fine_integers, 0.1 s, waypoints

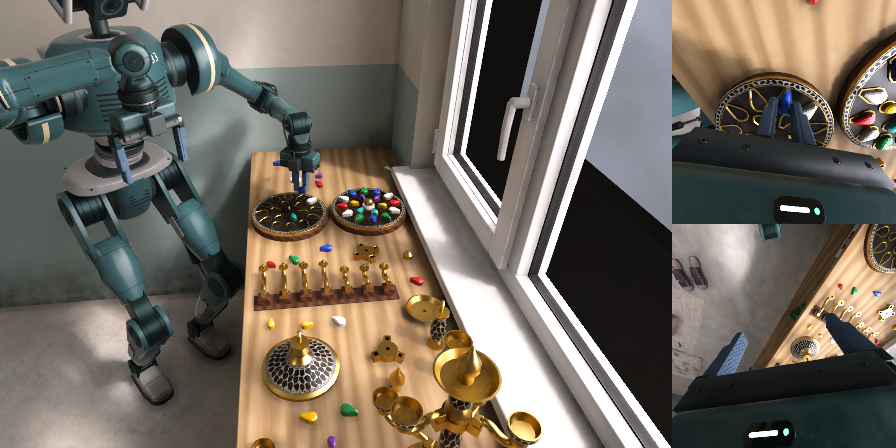R 397 -128 1060, 0 0 -100, 0 100 0, 110. L 300 361 752, 0 0 -100, 95 31 0, 19. Base. Camera 1205 -528 1505, -53 62 -57, 76 65 0
39656,-12779,106031,3,31414,11,11000,29960,36118,75225,18451,25373,-20,1878,0,0,0

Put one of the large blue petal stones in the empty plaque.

39657,-12781,106035,4,31413,11,11000,30000,36030,75080,18450,25373,-21,1099,20,-73,9
